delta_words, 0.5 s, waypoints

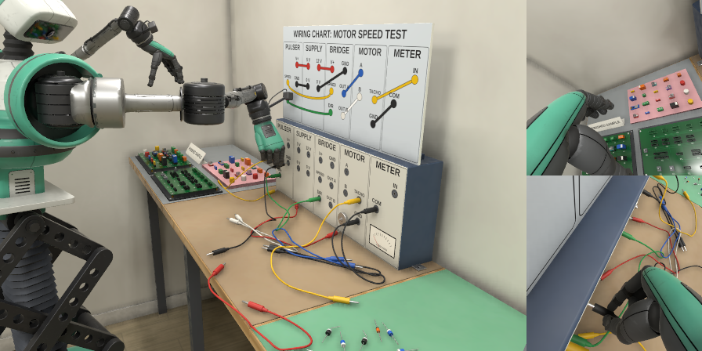R 37 390 1316, 6 92 40, 38 34 -86, 0, tips 15 36 124, 16 57 125, 7 45 63, -10 43 56, -22 42 51. L -320 157 1490, 0 100 0, -70 0 -71, 96, tips 15 12 123, 21 -106 124, 4 -106 125, -13 -107 122, -28 -104 102. Base. Camera 510, 0 31 95, 100 1 0

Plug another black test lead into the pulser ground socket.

R right 1 down 5 away 4 tipaway 2 tipright 5t501507498i501492497m500500500r500500500l501499500 L right 1 tipaway 0 B500500500
